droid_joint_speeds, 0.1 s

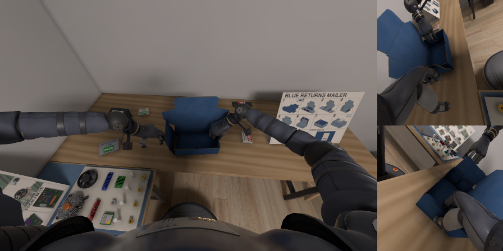R joints 51 40 -67 79 99 -68 -78, 502 -160 43, 1 0 -100, -23 97 0, 3, tips 16 36 124, 20 55 126, 4 53 124, -13 49 122, -27 50 109. L joints 91 56 -120 115 83 -33 -9, 434 173 113, -4 10 -99, -39 91 10, 62, tips 15 -8 124, 21 -83 126, 4 -88 126, -12 -85 122, -28 -88 109. Torso joints 760. Base. Head -1 52. Camera 123 0 664, 61 -1 -79, -1 -100 0

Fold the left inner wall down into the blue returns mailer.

[0.00, 0.00, 0.00, 0.00, 0.00, 0.00, 0.00, 1.00, 0.000, 0.000, 0.000, 0.000, 0.000, 0.000, 0.000, 0.000, 0.000, 0.000, 0.000, 0.000, 0.000, 0.000, 0.000, -0.04, 0.00, 0.03, -0.03, 0.08, 0.08, -0.07, 0.34, 0.000, 0.000, 0.000, 0.000, 0.000, 0.000, 0.000, 0.000, 0.000, 0.000, 0.000, 0.000, 0.000, 0.000, 0.000, 0.000, 0.000, 0.000, 0.00, 0.00, 0.00]
